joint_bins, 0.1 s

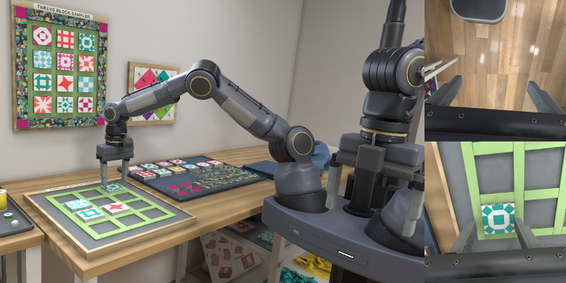R joints 23 49 -50 62 27 65 25, 422 -626 52, 0 0 -100, 100 2 0, 63. L joints -16 15 1 100 -20 72 25, 415 163 229, 0 0 -100, 0 100 0, 110. Torso joints 502. Base. Camera 955 332 421, -70 -69 -19, -71 70 9

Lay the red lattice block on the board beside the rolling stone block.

132 125 124 133 131 127 117 146 128 128 128 129 128 127 128 255 129 128 128 128
